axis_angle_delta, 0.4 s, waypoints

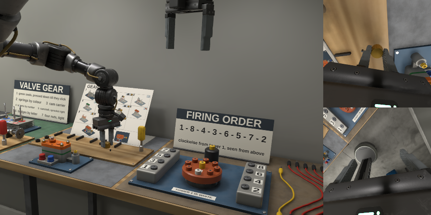R 499 -389 486, 0 0 -100, 0 -100 0, 110. L 578 174 57, 1 0 -100, -99 -13 -1, 29. Camera 36 -891 484, 60 77 -22, 79 -61 3

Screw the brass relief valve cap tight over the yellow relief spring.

right position: 0.0 0.0 0.0
left position: -9.5 -0.2 3.2; rotation: -0.01 0.00 1.00 29.2; gripper: 0.0
